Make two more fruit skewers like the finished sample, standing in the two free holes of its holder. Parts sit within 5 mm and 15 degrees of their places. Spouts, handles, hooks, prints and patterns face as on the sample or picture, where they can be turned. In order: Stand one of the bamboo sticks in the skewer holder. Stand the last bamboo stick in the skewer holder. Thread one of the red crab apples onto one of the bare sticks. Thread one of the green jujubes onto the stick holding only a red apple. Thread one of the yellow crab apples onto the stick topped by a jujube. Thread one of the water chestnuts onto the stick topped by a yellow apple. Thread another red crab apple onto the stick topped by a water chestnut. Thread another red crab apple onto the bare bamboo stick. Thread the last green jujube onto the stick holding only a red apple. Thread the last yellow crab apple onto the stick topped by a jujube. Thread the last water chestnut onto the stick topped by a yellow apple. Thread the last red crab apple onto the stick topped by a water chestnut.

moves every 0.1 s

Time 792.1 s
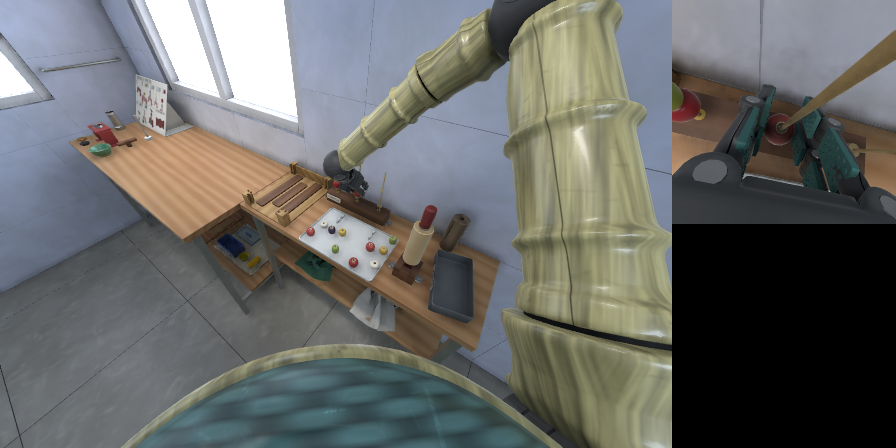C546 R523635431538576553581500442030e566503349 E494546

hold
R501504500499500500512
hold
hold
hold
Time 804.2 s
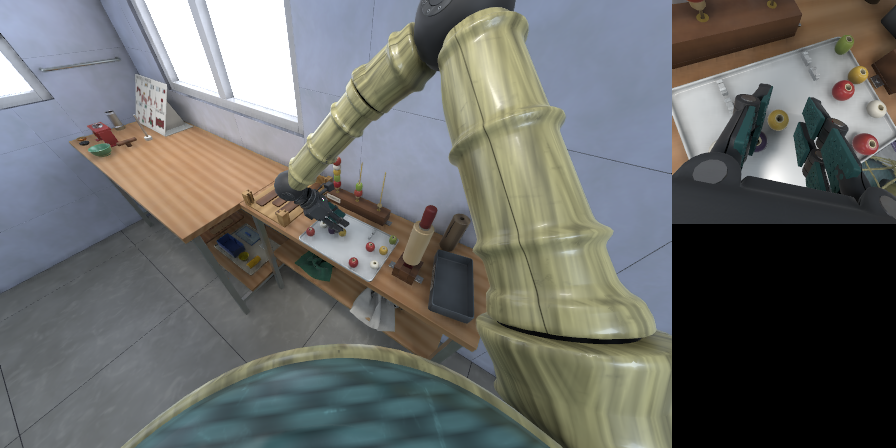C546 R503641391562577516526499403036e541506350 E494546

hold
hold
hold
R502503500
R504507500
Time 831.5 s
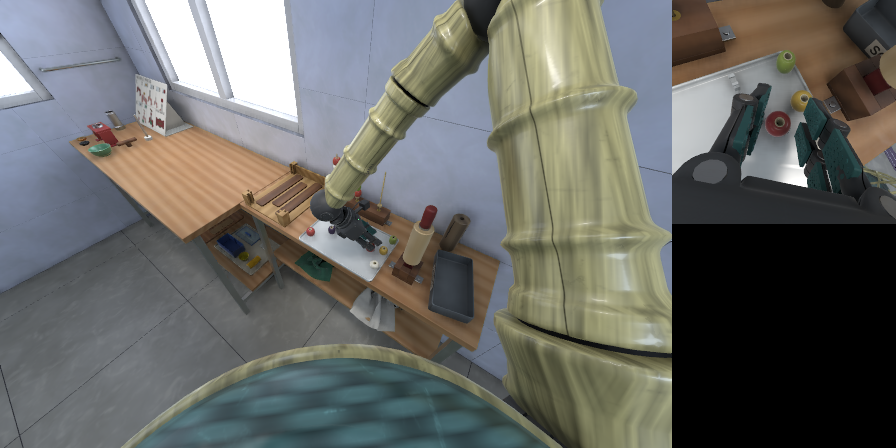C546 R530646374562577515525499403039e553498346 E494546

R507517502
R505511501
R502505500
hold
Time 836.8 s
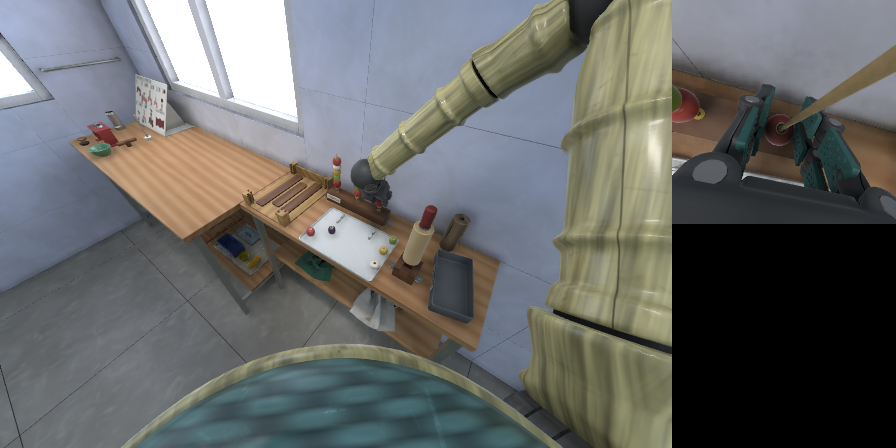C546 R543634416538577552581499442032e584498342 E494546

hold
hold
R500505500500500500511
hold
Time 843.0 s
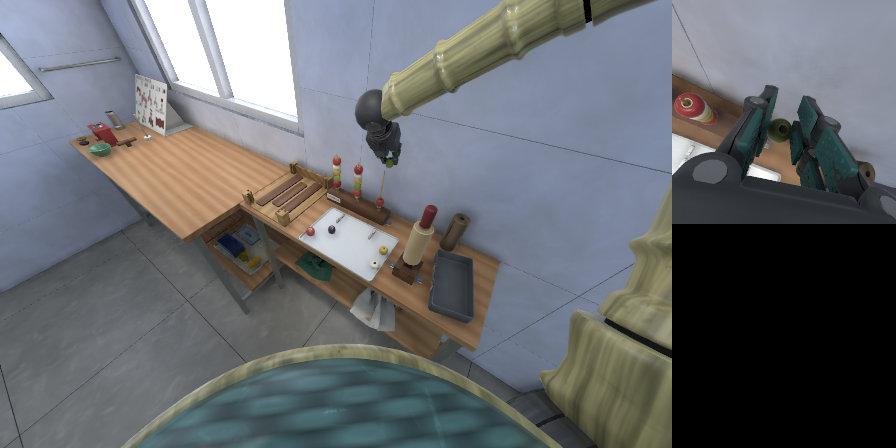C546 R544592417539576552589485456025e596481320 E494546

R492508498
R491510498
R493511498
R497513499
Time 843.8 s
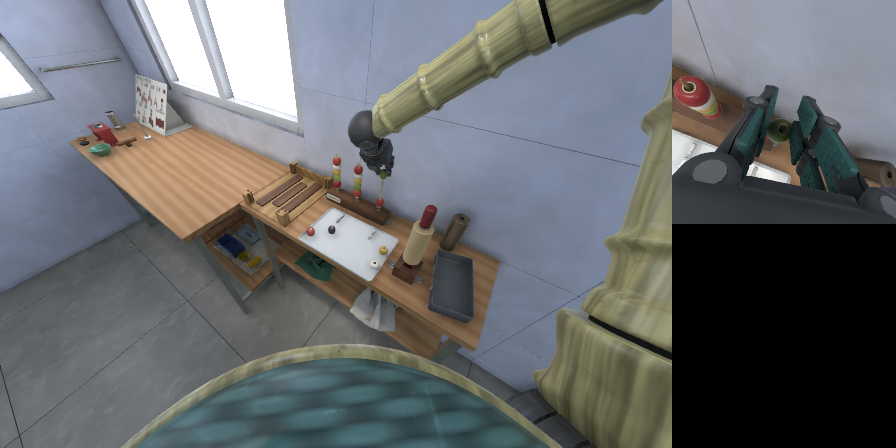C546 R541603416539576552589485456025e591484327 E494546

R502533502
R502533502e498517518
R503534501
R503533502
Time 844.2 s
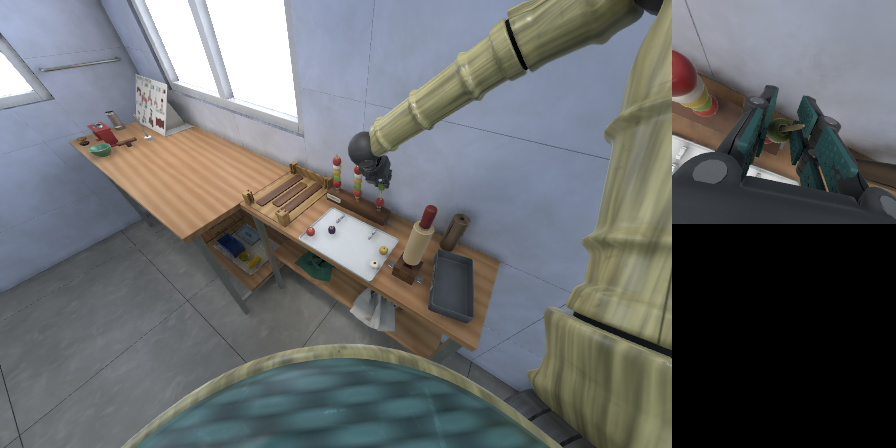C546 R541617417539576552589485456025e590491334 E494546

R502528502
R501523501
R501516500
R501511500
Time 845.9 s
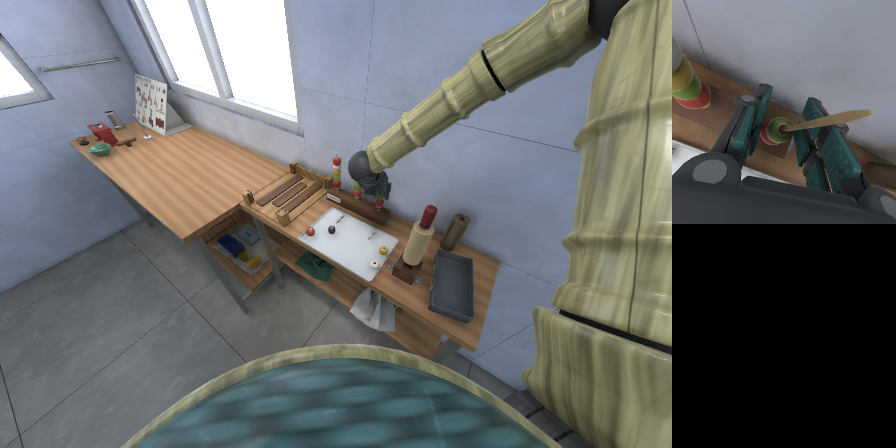C546 R541628416539576553589485456037e587496339 E494546

R491501487501502500500
R489501484501506500500
R487501481501511501500
R486502479501516501500
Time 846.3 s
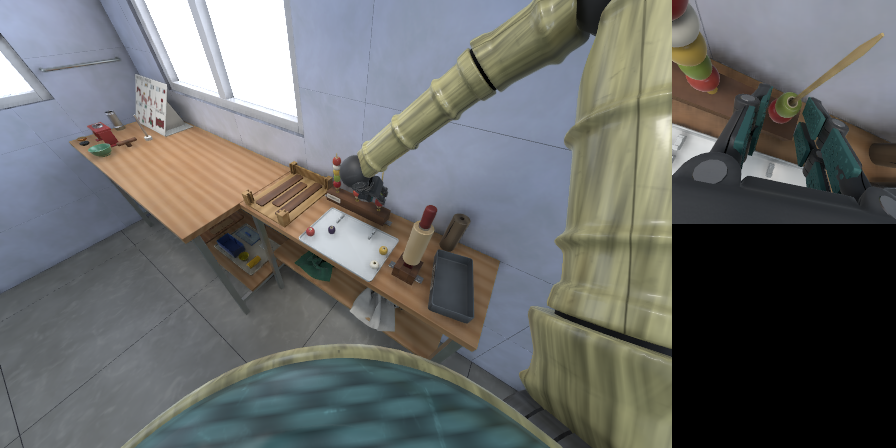C546 R537628409543575550585486448037e582495340 E494546

R488504477501518501500
R490505475502519500500
R495507474502519500500
R499508473502519501500
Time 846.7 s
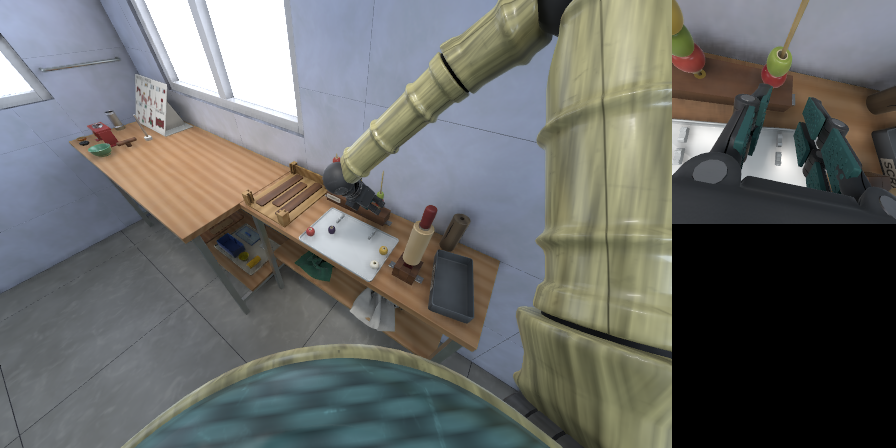C546 R533630399554574539567489427037e572496343 E494546

R503509473501519501500
R505509474501519501500
R506510475502520501500
R506510475502520501500
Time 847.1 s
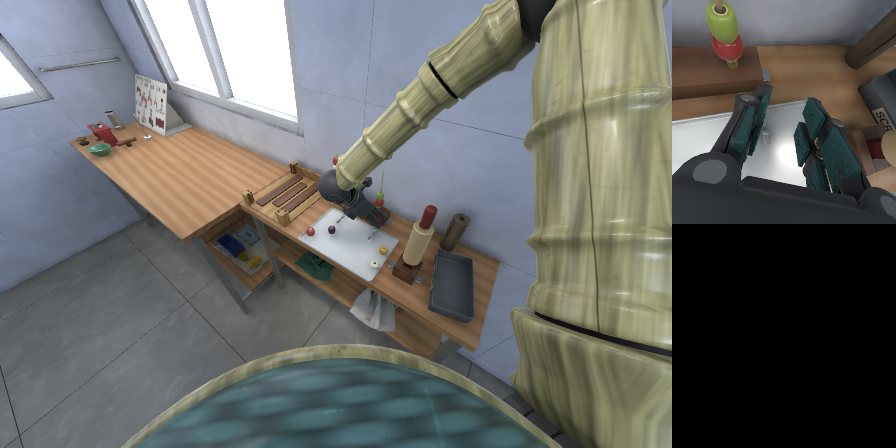C546 R535634387562575524543493410037e569498345 E494546

R505509477501519501500
R504508479501519501500
R504507481502519501500
R505506483502519501500
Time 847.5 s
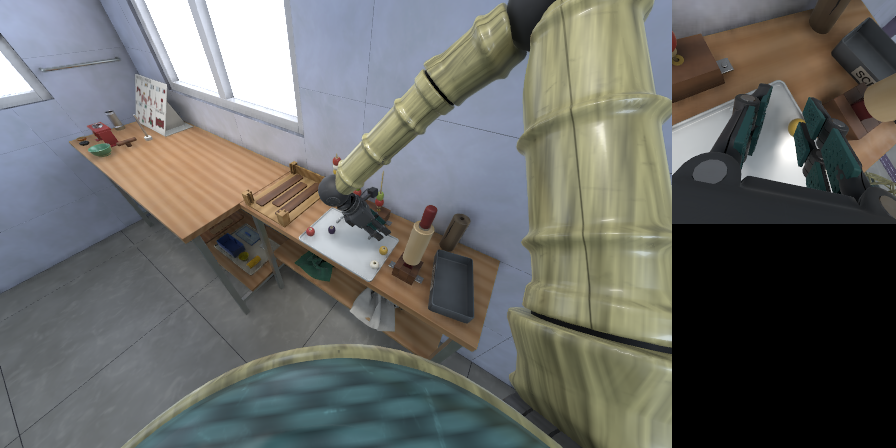C546 R537638378565575507516496401037e569500346 E494546

R504505485501520501500
R503504487501520501500
R502503490502519500500
R501502493502517500500
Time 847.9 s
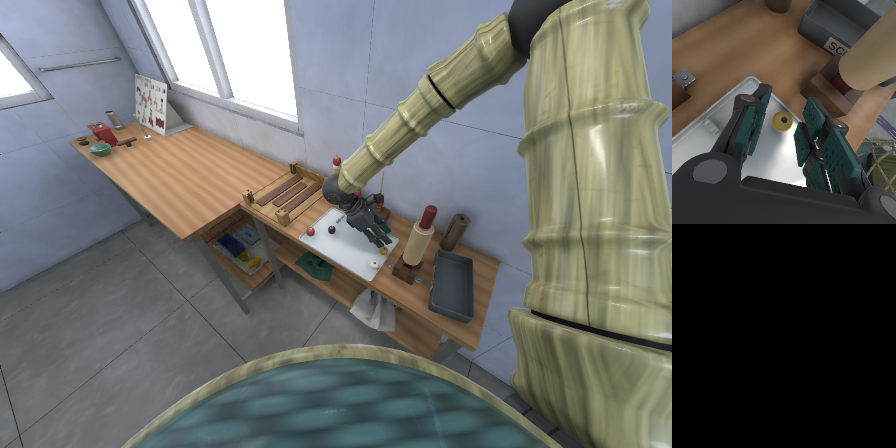C546 R538640372564576490486499401037e571503348 E494546

R500501495501513501500
R500501497500508501500
hold
R500500500
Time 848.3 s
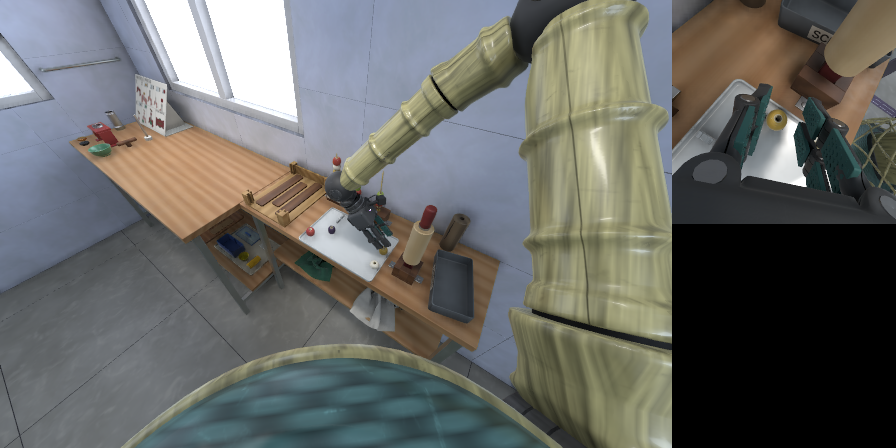C546 R539641371562577482473499404037e573504348 E494546

hold
hold
R501503500
R503506499
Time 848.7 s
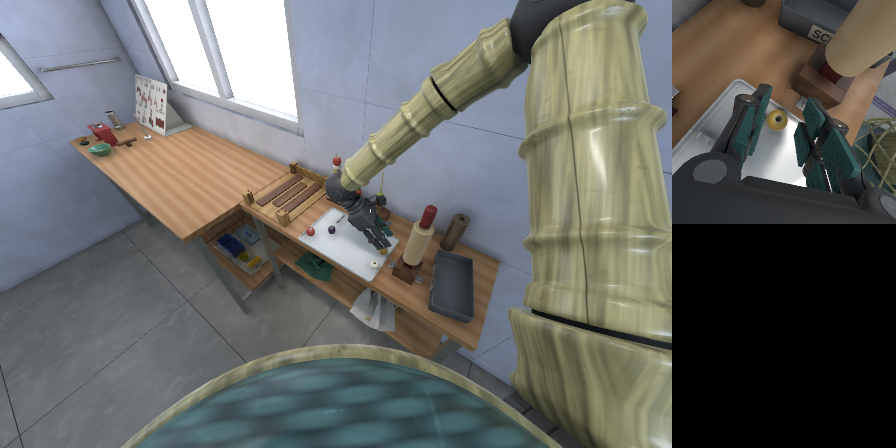C546 R539641371562577482473499404037e573504348 E494546

R506513498
R508519498
R508520498
R506517498
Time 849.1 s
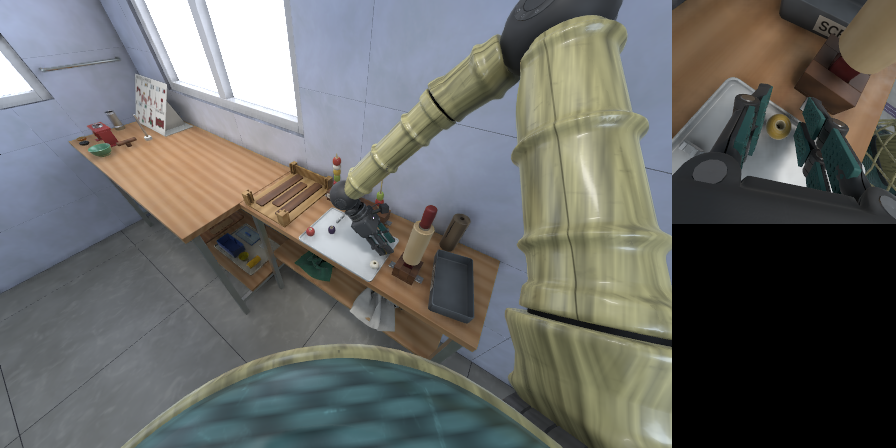C546 R542649370562577482473499404037e574508351 E494546

R504511498
R502505499
hold
R500500500
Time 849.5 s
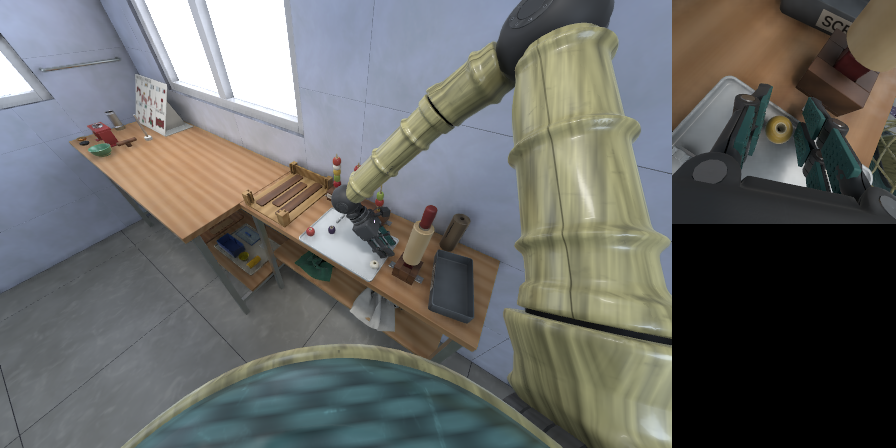C546 R543651370562577482473499404037e574510352 E494546

R500500500500500500487
hold
hold
hold
R500499500
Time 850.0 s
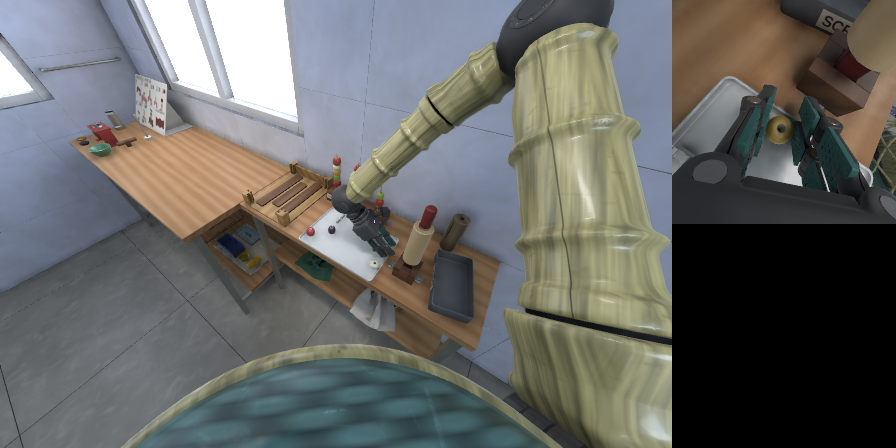C546 R543651370562577482473499404028e574510352 E494546

R500496500
R500491500
R500483500
R499475501
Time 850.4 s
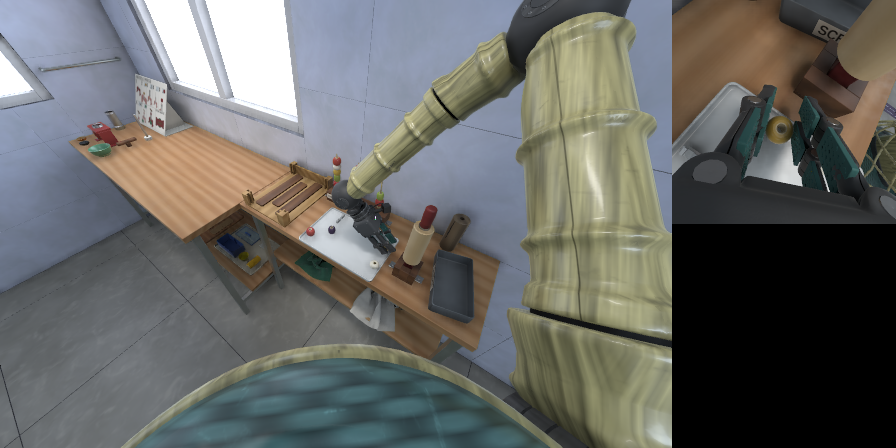C546 R543646370562577483473499404028e575507350 E494546

R498469506500497500500
R497465513500492499500
R496465520500487499500
R494466524500483500500
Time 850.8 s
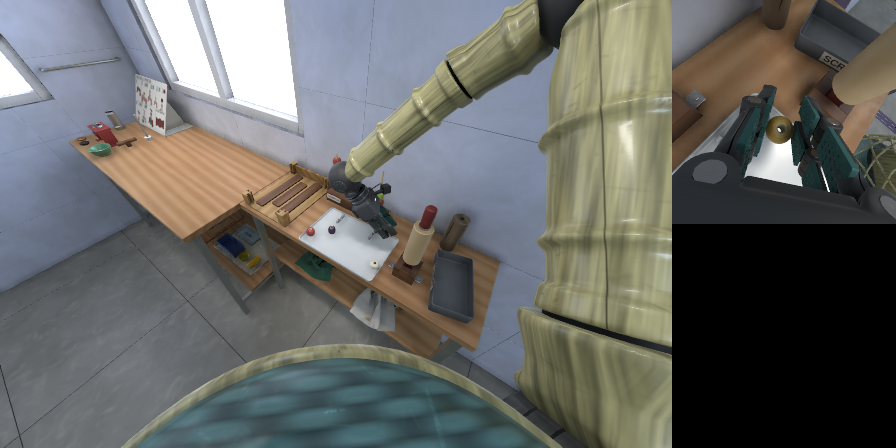C546 R542631377564577492488499401028e577499344 E494546

R494467525500481500500
R495468526500481499500
R495468526500481499500
R494468526501481500500
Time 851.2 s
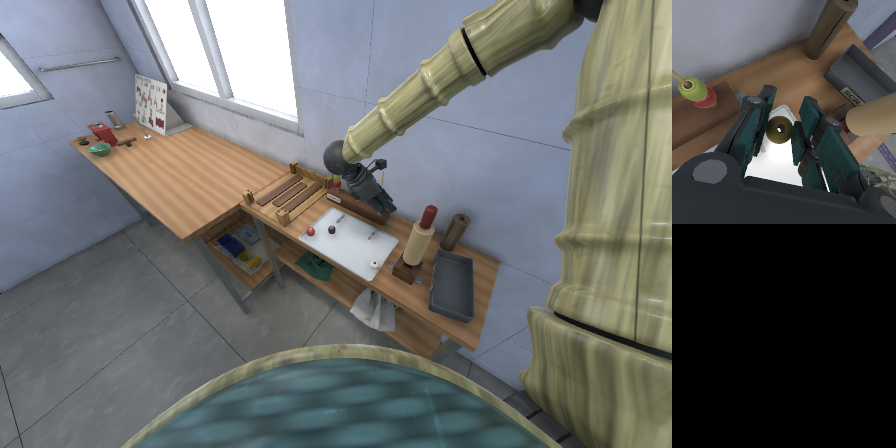C546 R540617388564576510516499401028e578492338 E494546

R494468525501481500500
R494467525500481500500
R494468526500481500500
R495469527501481500500
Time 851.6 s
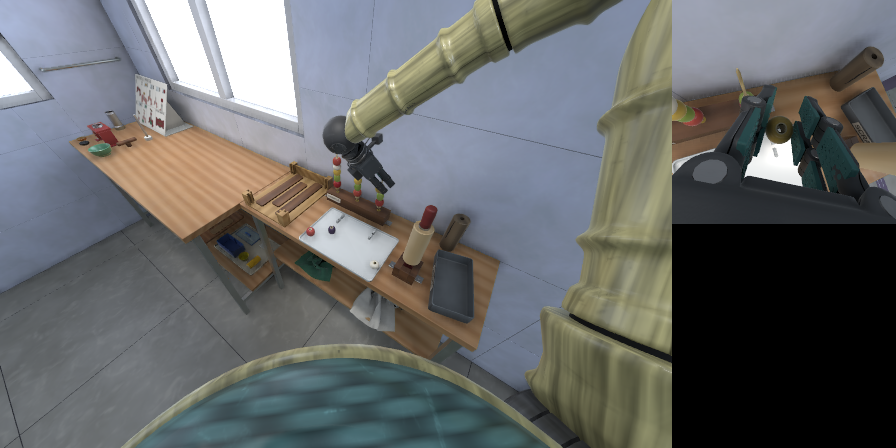C546 R537603399558577527544499410028e583486332 E494546

R499472528501481500500
R503475529500481500500
R509483528500481500500
R511490526501481500500
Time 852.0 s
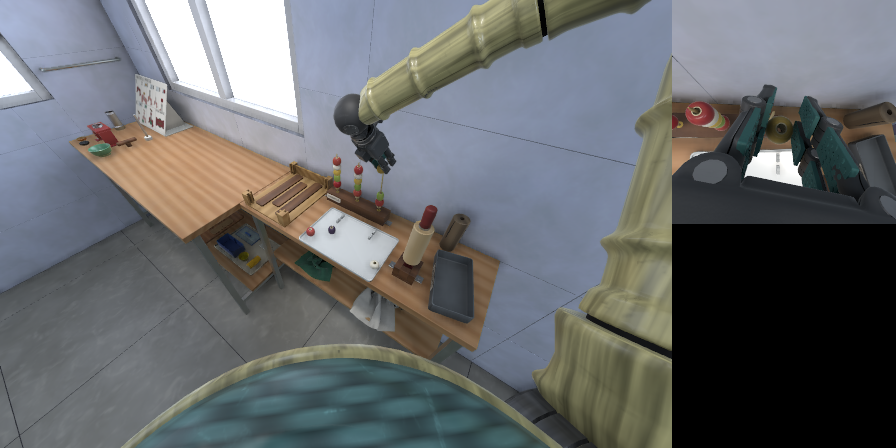C546 R539594412548577543567499426028e592485327 E494546

R511494520501482500500
R509497515500484500500
R507499510500489500500
R505500506500495500500
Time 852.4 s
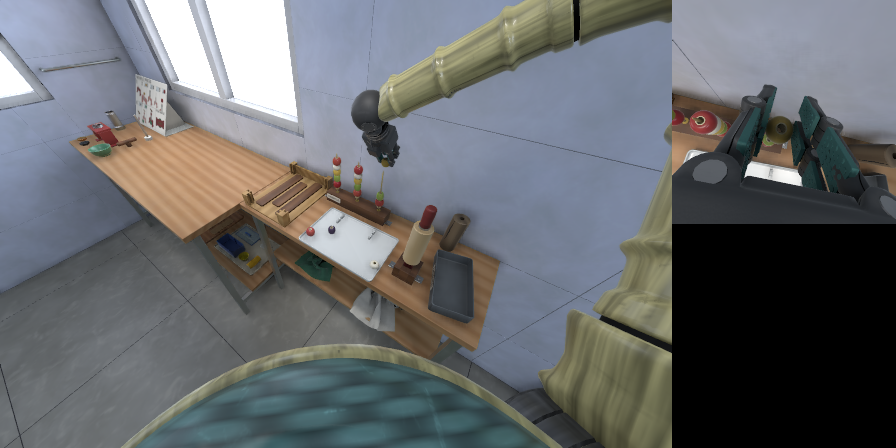C546 R543592418539577551581499441028e602487324 E494546

hold
hold
R499500500501500500500
R500500500
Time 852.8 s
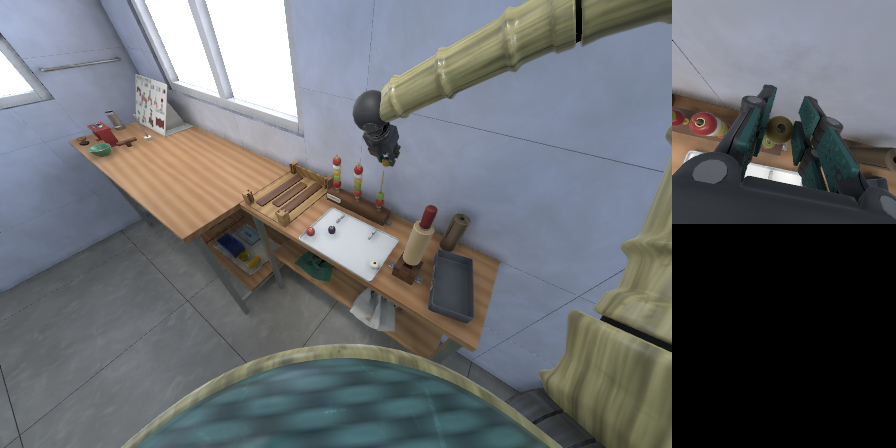C546 R543592418538576552581499442028e603487324 E494546

hold
R500500499500500500504
R498501498
R496504497499500500500
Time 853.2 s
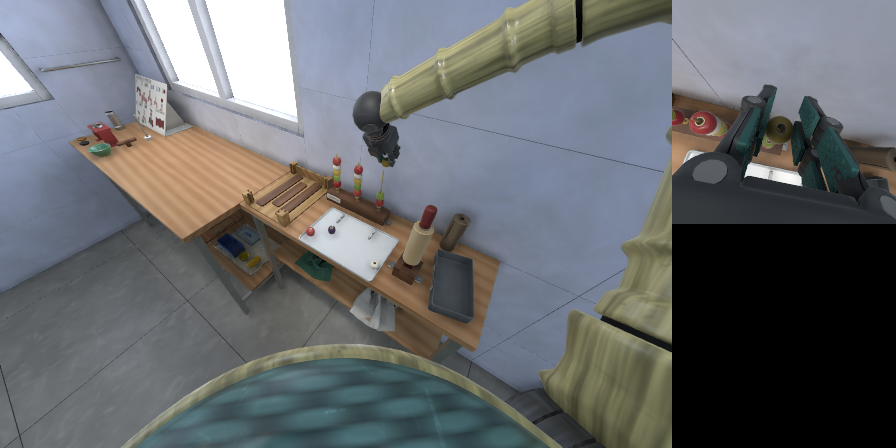C546 R543593418538576552581499442028e602487324 E494546

R495507495
R495510494
R496511496
R498513498
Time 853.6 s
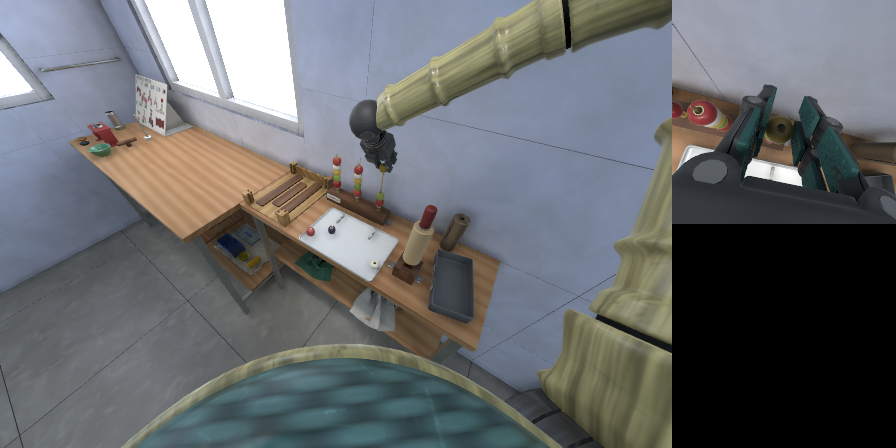C546 R541597416538577552581499442028e601488326 E494546

R500515500
R501518501
R502524501
R503528501
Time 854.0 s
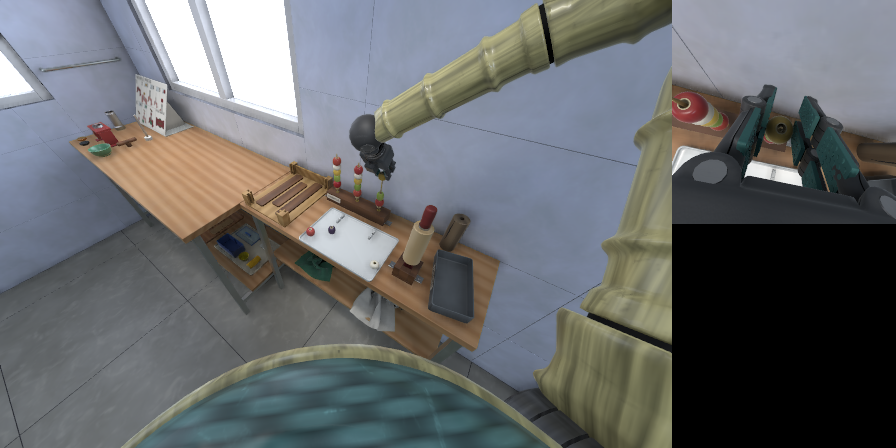C546 R542606416538576552581499442028e599491330 E494546

R503530502
R503529502
R503525501
R502521501
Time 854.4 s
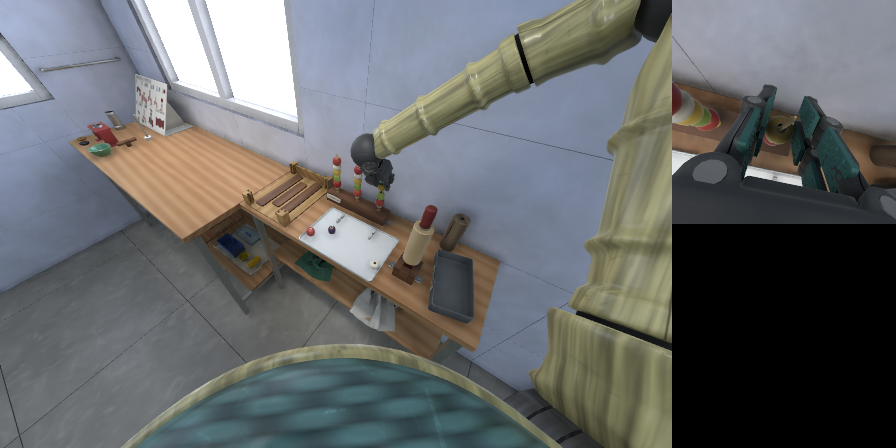C546 R543618417538577552581499442028e598496335 E494546

R501514500e502510507
R500508500e503507504
R500504500e502503502
R500504501e500502502
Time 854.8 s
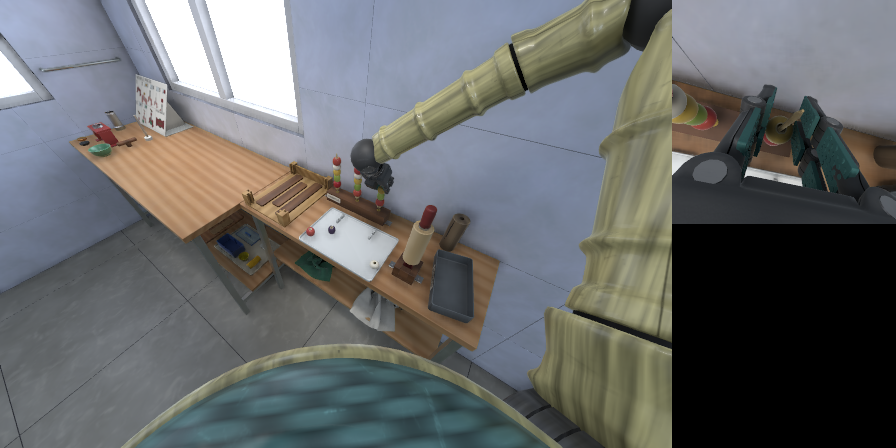C546 R543620417538576552581499442028e598499337 E494546

Re500501501
hold
R500504500500500500511
hold
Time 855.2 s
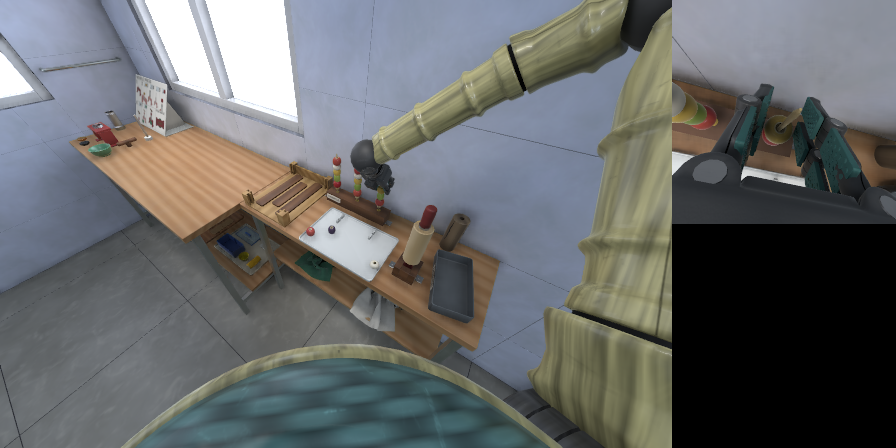C546 R543621417538577552581499442039e598499337 E494546

R501501501
hold
R500498499
R498500497
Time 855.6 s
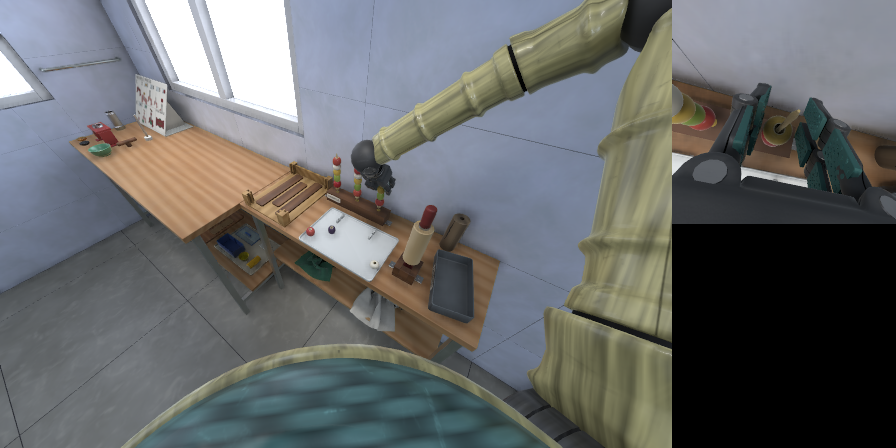C546 R543621417538576552581499442039e598499337 E494546

R496500495
R492500490
R488501484
R484502479500502500500
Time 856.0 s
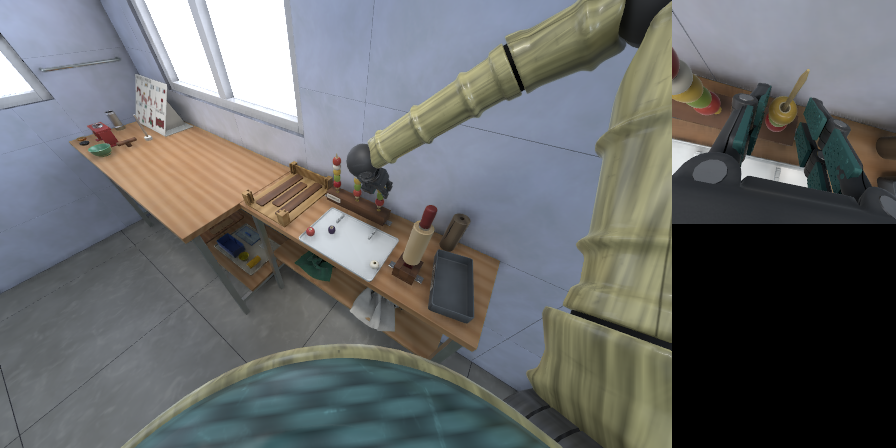C546 R539622412538576552581499442039e596498337 E494546

R482502475500505500500
R483504471500511500500
R485506469500516500500
R490510468499518500500
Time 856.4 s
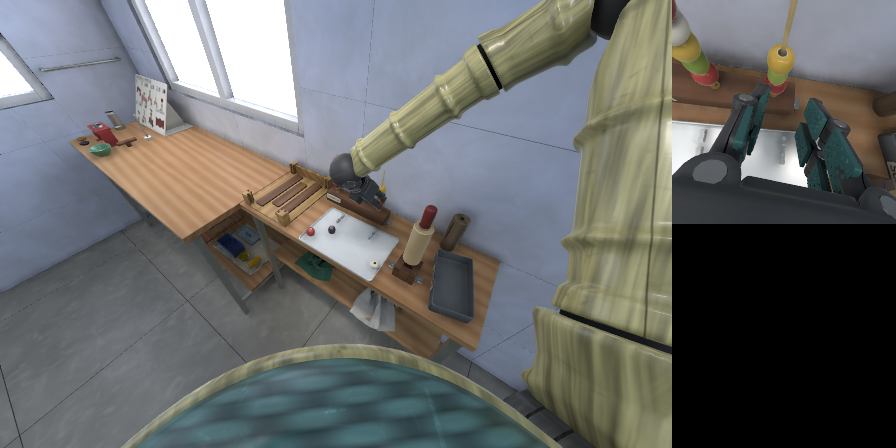C546 R532624399547576544569499428039e587496339 E494546

R494512467499519500500
R497514466500519500500
R497514466500519500500
R497514466499519500500
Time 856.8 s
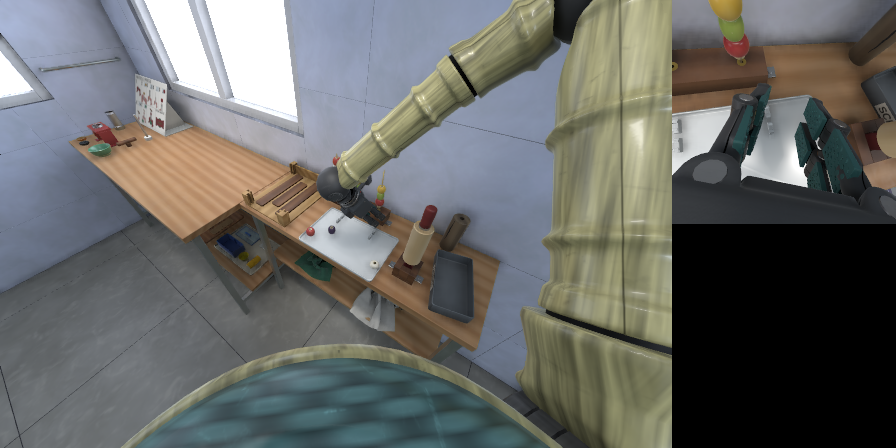C546 R531630384557577530547500411039e578497343 E494546

R498514467499520500500e489510510
R498514467499520500500e491511510
R498514467499519500500e491510509
R498513469500519500500e492510508
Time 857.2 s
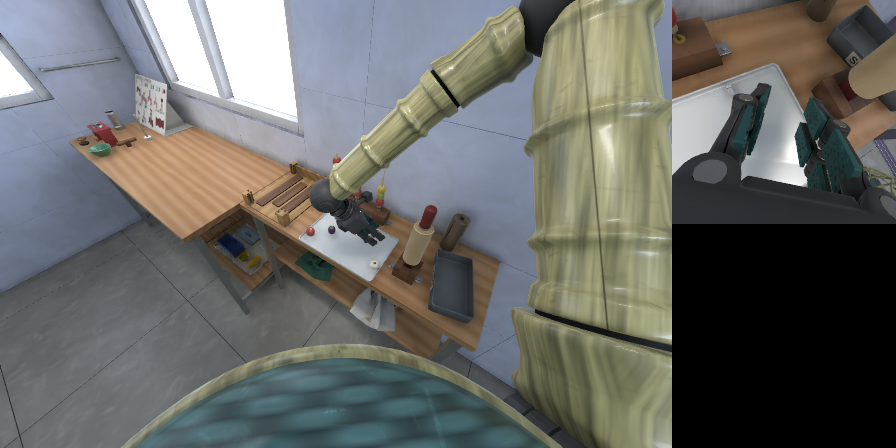C546 R530636369563577512519499402039e573501347 E494546

R498511472500520500500
R498509477499520500500
R499508480499519500500
R499507484500519500500
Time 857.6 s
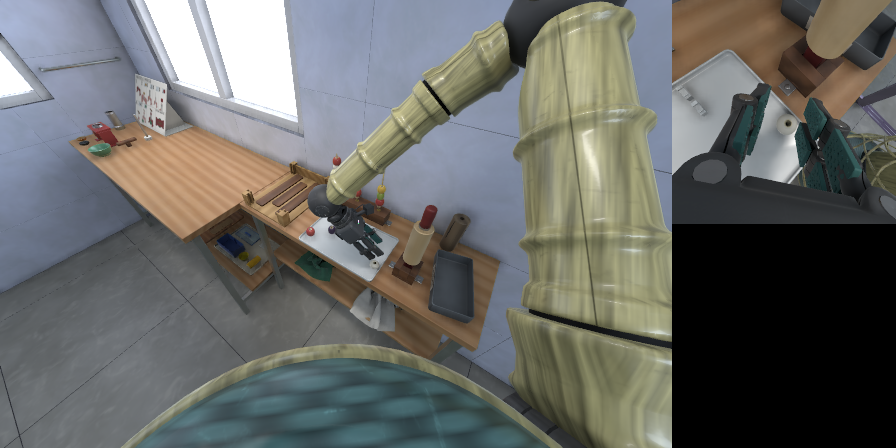C546 R530640360564577493490499400039e572505349 E494546

R499505488500518500500
R500503493499513500500
R500502496499508500500
hold
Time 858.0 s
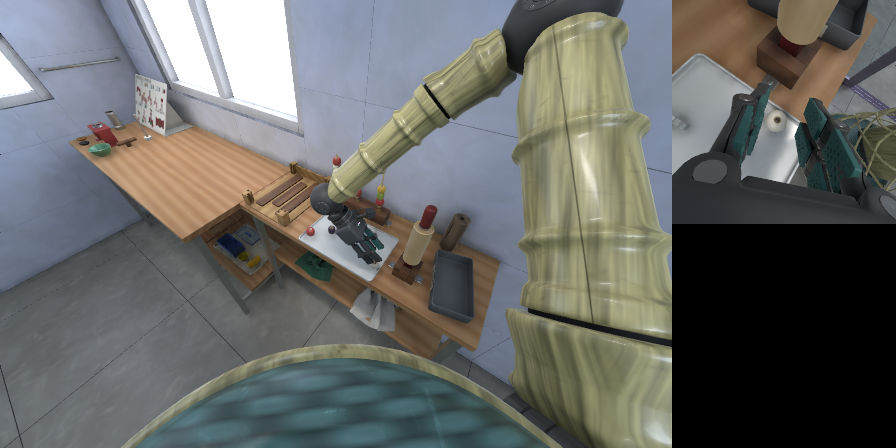C546 R529641357562576482473499404039e573507351 E494546

hold
R500499500
hold
R500500500
R501503500
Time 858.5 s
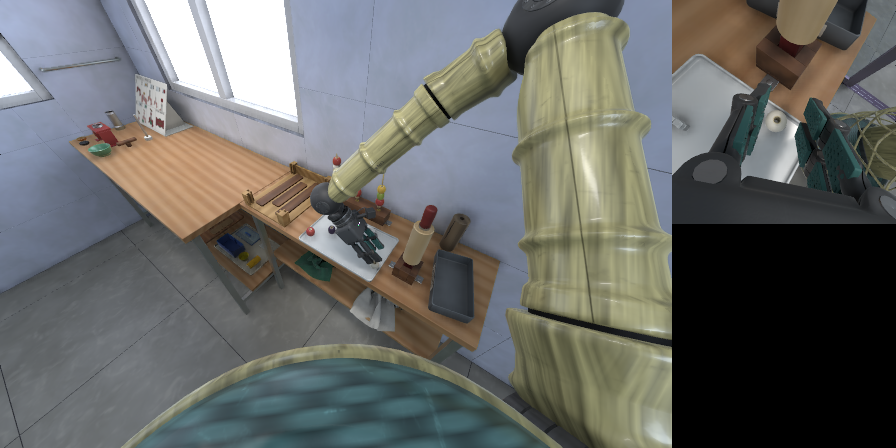C546 R529641357562577482473499404039e573507351 E494546

R502506499501500500500
R505513499
R508518498
R508519498
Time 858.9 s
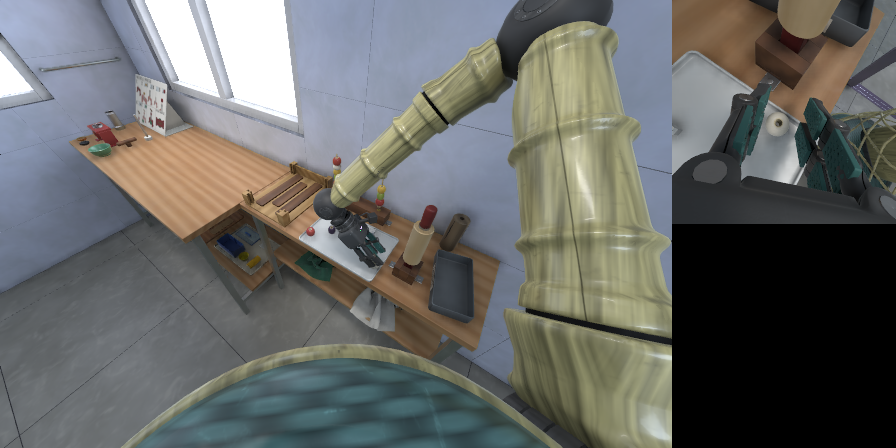C546 R532646356562577482473499404039e573510352 E494546

R507517498
R504511498
R502505499
hold
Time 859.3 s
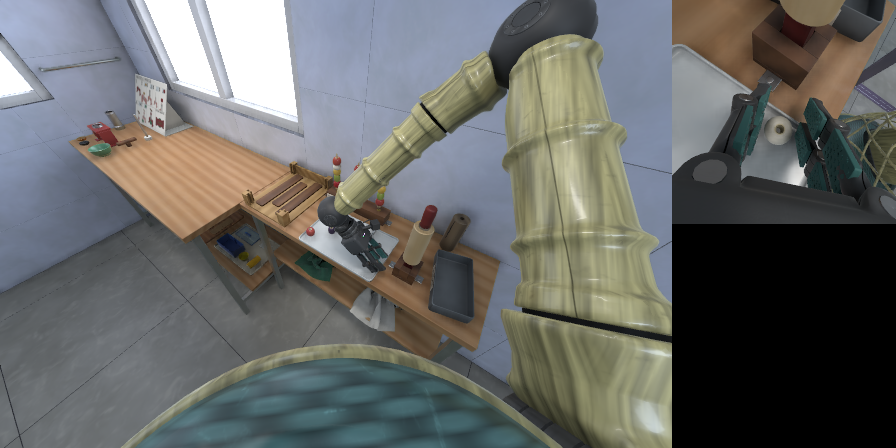C546 R534651356562577482473499404039e573513354 E494546

hold
R499500500500500500486
hold
hold
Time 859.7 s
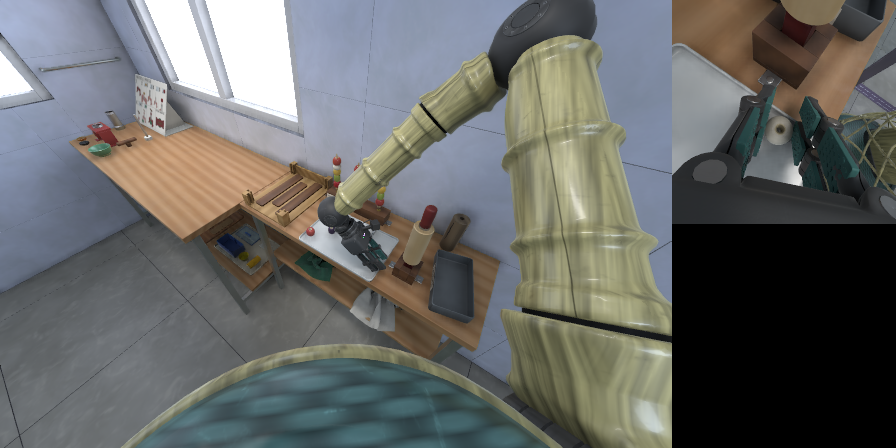C546 R534651356562577482473499404029e573513354 E494546

hold
R500499500
R500495500
R500490500
R500480500
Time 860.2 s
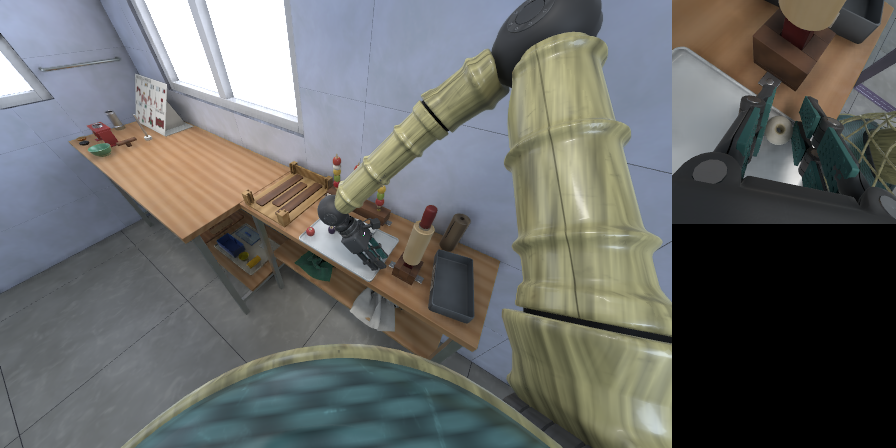C546 R534650356562577482473499404029e574512353 E494546

R500471503
R500467512500497500500
R500466522500492500500
R500467529500487500500
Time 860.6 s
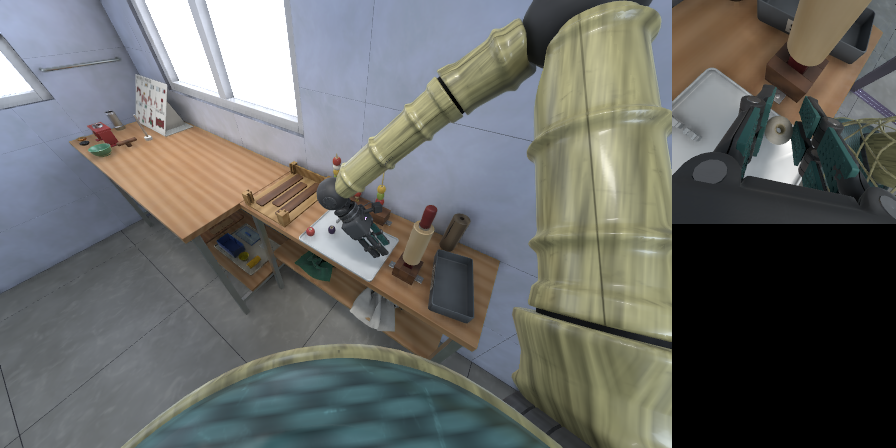C546 R534636361562577486479499402029e578504347 E494546

R502468532500483500500
R502469533501481499500
R501470533501481499500
R500469534500481499500
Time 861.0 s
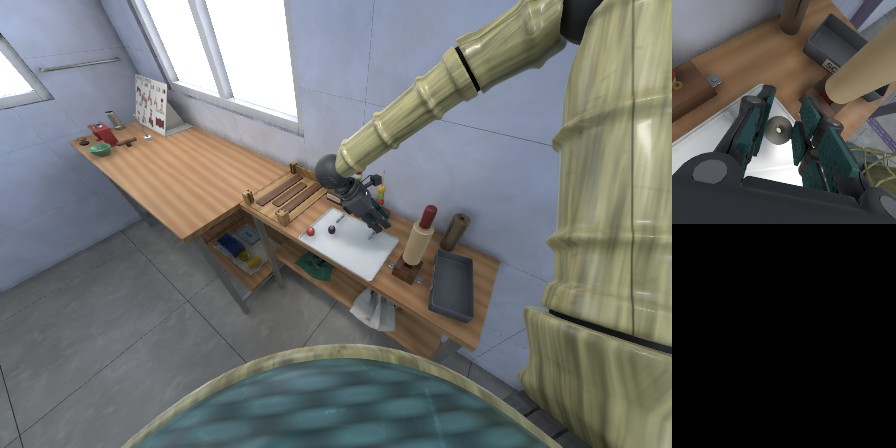C546 R534624374564577501502500400029e581497342 E494546

R501469534500481500500
R501470533501481500500
R501469533501480500500
R500469533501480500500
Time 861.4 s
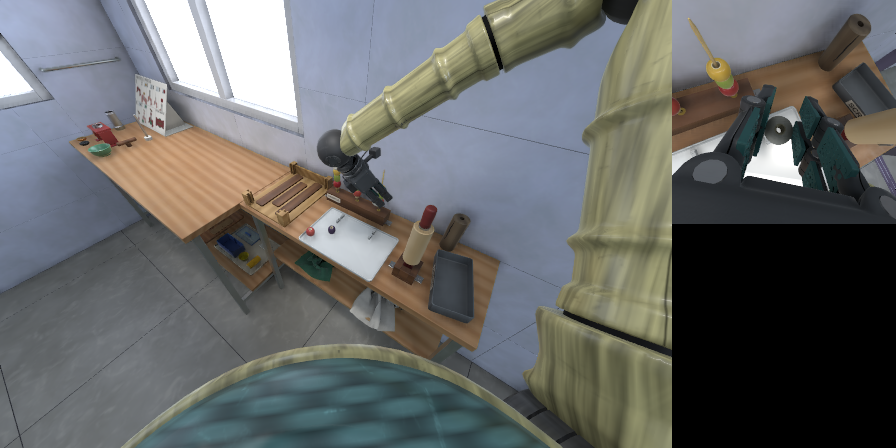C546 R535609390560577521534499406029e586492336 E494546

R501470533501481500500
R503472534500481500500
R507475535500481500500
R511481534501481500500
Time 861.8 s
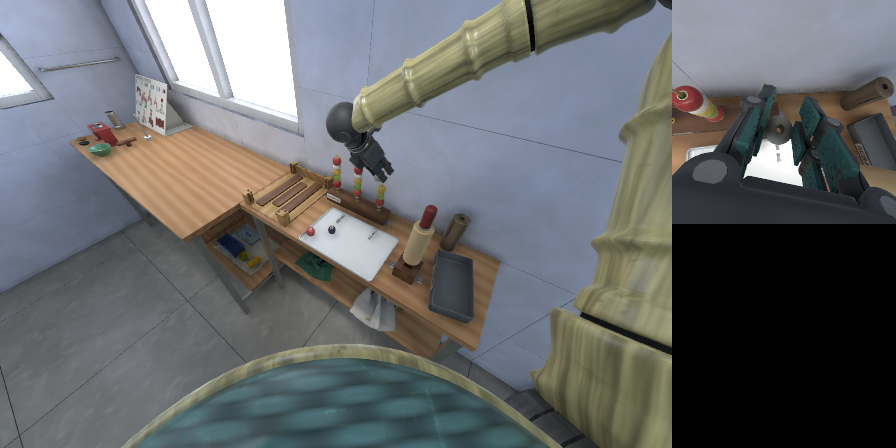C546 R536596405552577537559499419029e595489330 E494546

R513489530501481500500
R513494524501482500500
R511497518501484500500
R508499512501489500500
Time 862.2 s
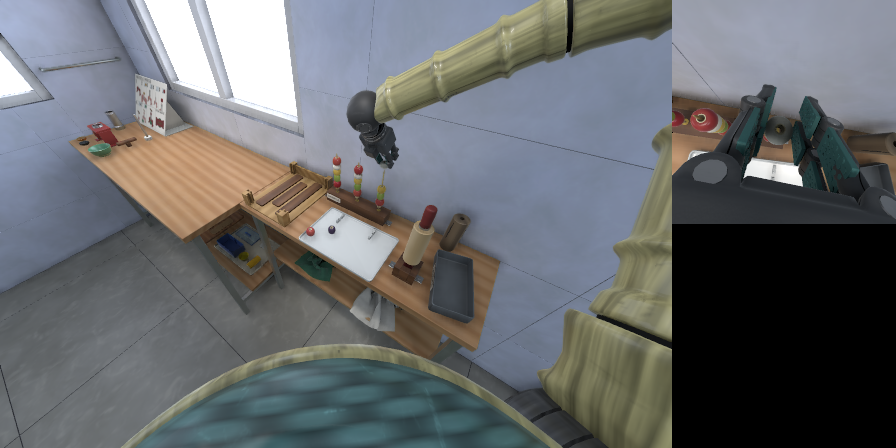C546 R542593416540577550578499438029e606492327 E494546

R504499507500495500500
R501500503
hold
hold
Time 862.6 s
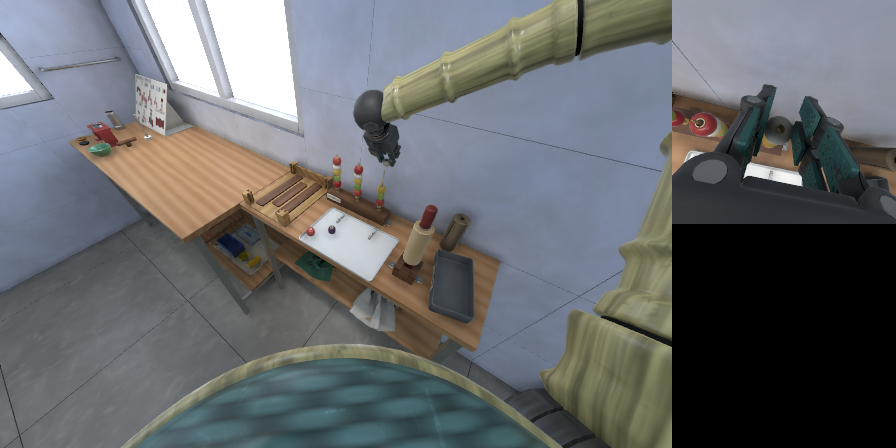C546 R543593418538576552581499441029e608493326 E494546

hold
R499501499500500500504
R498504498
R497507498
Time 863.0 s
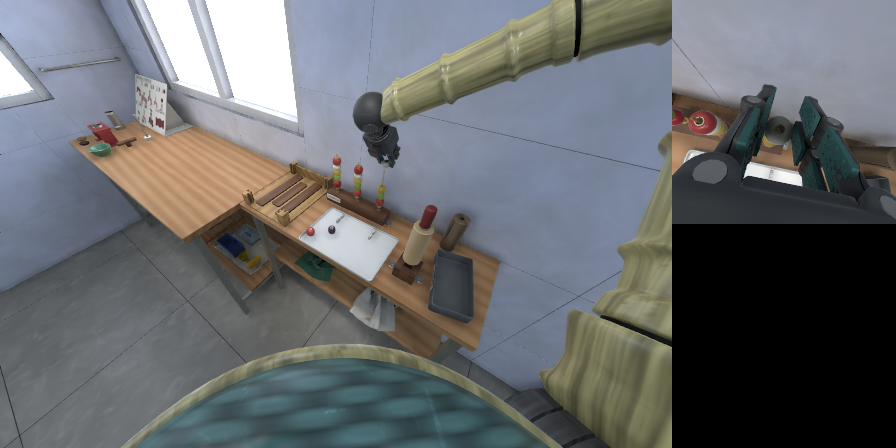C546 R543594418538577552581500441029e608493327 E494546

R497509498
R498511498500499500500
R499513498
R500517499
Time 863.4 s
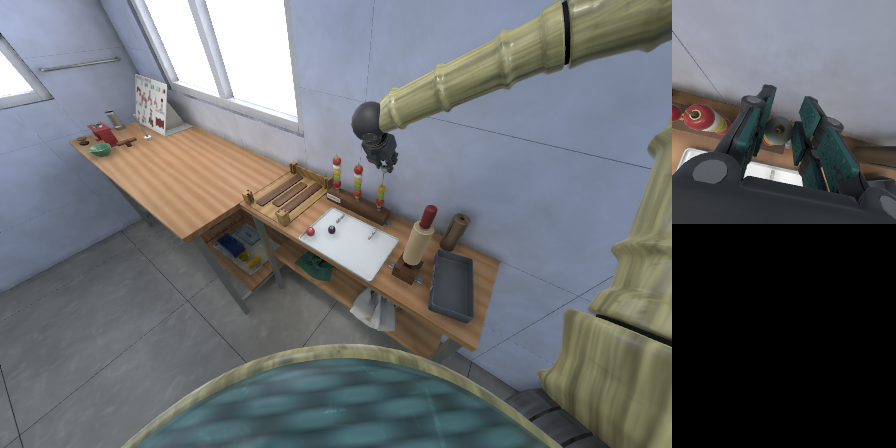C546 R542599417538576553582500442029e607494329 E494546

R501521500
R501526501e498513512
R502529502e498514513
R502527501e497512512
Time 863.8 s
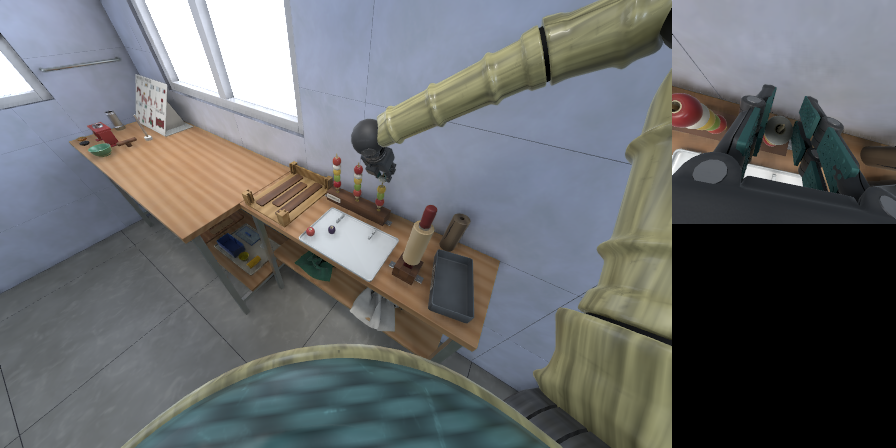C546 R542609418538576552582499442029e606498333 E494546

R502521501e498510509
R501514500e499508506
R501509500
R500505501
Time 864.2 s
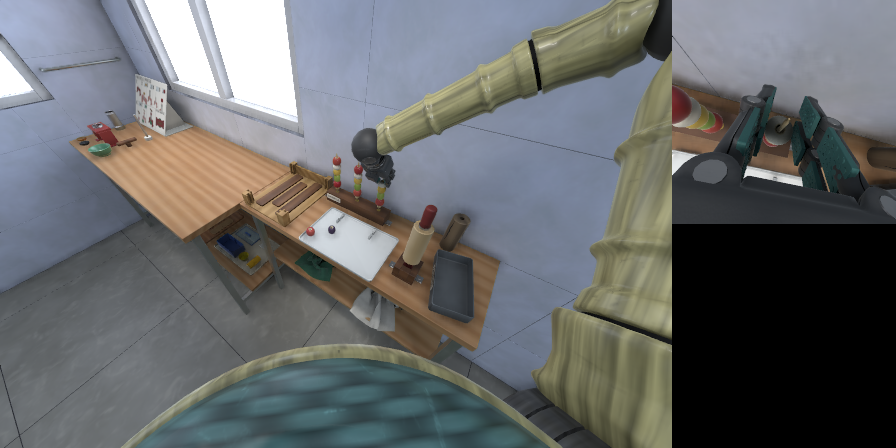C546 R543613418538576553582500442029e605501336 E494546

R501505500
hold
R500504501
R500504501500501500511
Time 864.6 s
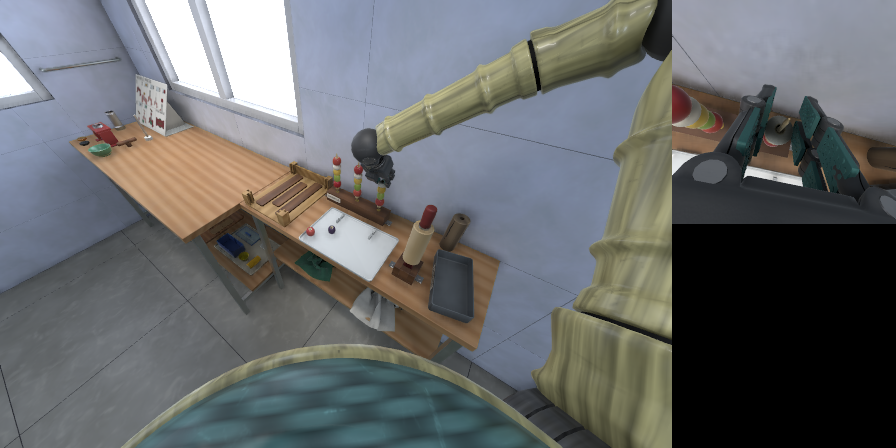C546 R543613418538576552582499442029e605501336 E494546

R501504501
hold
hold
R499499499
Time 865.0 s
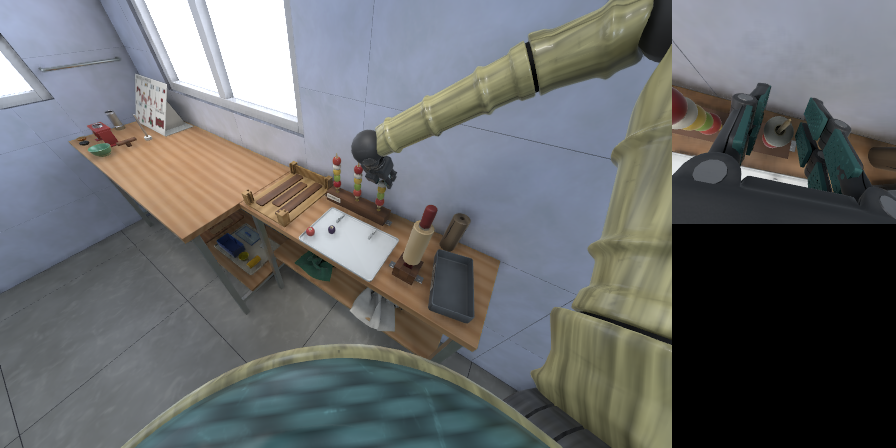C546 R543615418538576552581499442040e605501336 E494546

R497500496
R495501493
R491501487
R486501480500499500500
